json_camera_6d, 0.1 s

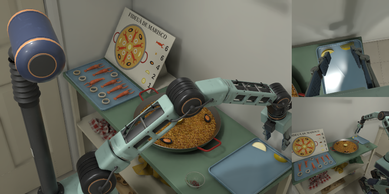R 501 166 1445, 25 61 76, 66 46 -59, 62. Base. Camera 1898, 0 -79 -61
{"arm": {"position": [0.501, 0.166, 1.445], "rotation": [0.706, -0.647, 0.288, 0.663, 0.462, -0.589], "gripper": 0.062}, "base": [0.000, 0.000, 0.000]}

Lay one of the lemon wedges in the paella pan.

{"arm": {"position": [0.524, 0.183, 1.442], "rotation": [0.681, -0.669, 0.297, 0.689, 0.448, -0.570], "gripper": 0.062}, "base": [0.000, 0.000, 0.000]}
